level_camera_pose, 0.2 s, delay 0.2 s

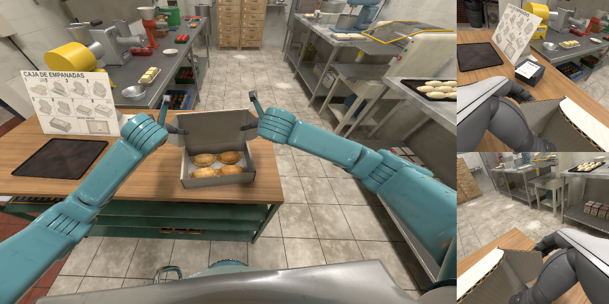R 89 363 433, -51 67 54, 83 22 51, 75, tips 15 2 124, 21 92 125, 4 92 125. L -190 363 405, 40 67 63, 91 -23 -34, 75, tips 15 -2 124, 21 -92 126, 4 -92 125. Base. Camera 557, 0 76 65, 100 0 0
R522591358449567554583522551075t500500500i500500500m500500500 L453591351540567563591477466075t500500500i500500500m500500500 B500500500

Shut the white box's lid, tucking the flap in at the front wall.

R529589356446572543572512569075t500501500i500501499m500499500 L447589348544572554584488447075i500499500
